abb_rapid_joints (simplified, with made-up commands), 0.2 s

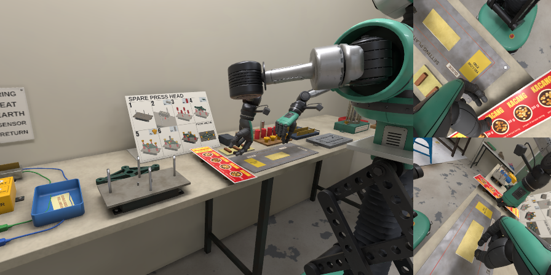R joints 89 42 -113 101 114 -34 -50, 414 -37 71, 0 3 -100, 1 100 3, 0, tips 14 36 125, 16 58 125, 6 43 74, -10 40 66, -22 39 60. L joints 79 44 -97 96 69 -84 -39, 450 246 71, 8 77 -64, 5 64 77, 30, tips 15 -25 124, 24 -69 126, 6 -69 125, -10 -40 66, -22 -39 60. Torso joints 325. Base. Camera -264 884 424, 78 -54 -31, -56 -83 3
T_ROB_R: MoveAbsJ [89.1,41.7,-112.9,100.8,113.5,-34.4,-49.7], v10, fine, tool0;
T_ROB_R: g_MoveTo 0.0;
T_ROB_R: Set_thumb [14.4,36.1,124.7];
T_ROB_R: Set_index [15.9,58.0,125.4];
T_ROB_R: Set_middle [6.3,43.4,74.0];
T_ROB_R: Set_ring [-9.7,40.0,66.3];
T_ROB_R: Set_little [-21.5,38.9,59.8];
T_ROB_L: MoveAbsJ [79.3,43.6,-97.4,95.7,69.0,-84.5,-39.0], v10, fine, tool0;
T_ROB_L: g_MoveTo 29.8;
T_ROB_L: Set_thumb [15.0,-24.6,123.9];
T_ROB_L: Set_index [23.7,-69.3,125.6];
T_ROB_L: Set_middle [6.2,-69.4,125.0];
T_ROB_L: Set_ring [-9.8,-40.2,65.9];
T_ROB_L: Set_little [-21.7,-39.2,59.9];
Set_torso [325.2];
Set_base [0.0,0.0,0.0];

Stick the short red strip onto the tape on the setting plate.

T_ROB_R: Set_thumb [15.0,35.9,124.3];
T_ROB_R: Set_index [15.8,57.9,125.1];
T_ROB_R: Set_middle [6.2,43.5,74.2];
T_ROB_R: Set_ring [-9.7,40.1,66.5];
T_ROB_R: Set_little [-21.1,38.9,59.9];
T_ROB_L: MoveAbsJ [79.0,44.1,-97.6,95.9,68.7,-84.0,-39.2], v10, fine, tool0;
T_ROB_L: g_MoveTo 29.9;
T_ROB_L: Set_thumb [15.1,-24.4,123.9];
T_ROB_L: Set_index [23.6,-69.4,124.9];
T_ROB_L: Set_middle [6.2,-69.5,125.0];
T_ROB_L: Set_ring [-9.9,-40.2,66.0];
T_ROB_L: Set_little [-20.9,-38.7,59.5];
Set_base [0.0,0.1,0.0];
